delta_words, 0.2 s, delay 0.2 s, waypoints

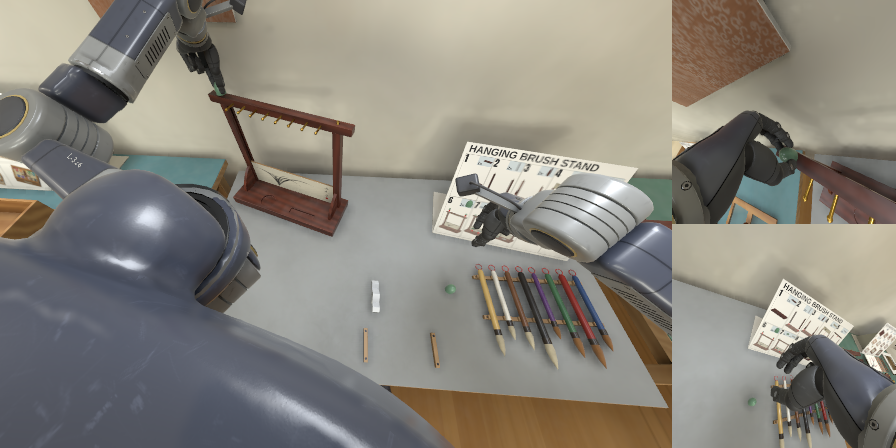R 293 394 228, -1 100 0, 55 1 83, 28, tips 15 25 125, 24 68 126, 6 68 126, -10 40 66, -22 39 60. L -308 300 625, -2 100 1, 49 2 -87, 17, tips 16 -30 124, 25 -61 126, 6 -63 125, -11 -43 56, -22 -42 51. Base. Head 34 57. Camera 674, 0 84 54, 100 0 0

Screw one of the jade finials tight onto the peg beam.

R right 0 cw 1t500500500i500500500m500500500r500500500l500500500 L left 2 down 1 tipnear 1 cw 46 close 15t499485495i499505498m500507497r500500500l501500500 B500500500
